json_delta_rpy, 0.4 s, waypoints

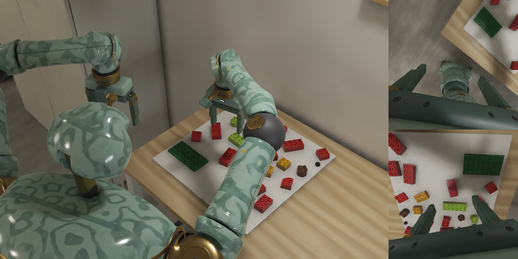R 659 -112 916, -1 -1 -100, 18 98 -1, 77. L 467 134 1037, 0 0 -100, 0 -100 0, 110. Base. Camera -300 -442 1822, 67 31 -67, 38 -92 -4

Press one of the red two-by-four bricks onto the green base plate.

{"right": {"position": {"x": -2.3, "y": -3.7, "z": -72.4}, "rotation": {"roll": 0.0, "pitch": 0.1, "yaw": 0.0}, "grip": 0.35}, "left": {"position": {"x": 0.2, "y": -0.3, "z": 0.0}}}
